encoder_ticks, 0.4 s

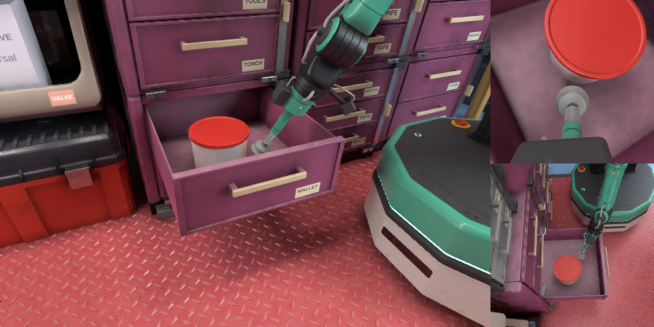R joints 21 45 76 32 -87 11 83, 528 -239 70, 34 -34 -88, -39 -90 19, 40. Torso joints 347. Camera 796 279 440, -33 -75 -57, -92 40 2
2292,2557,2912,2413,1062,2171,2996,40,347

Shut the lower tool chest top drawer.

2313,2693,2712,2468,1026,2168,3005,40,345
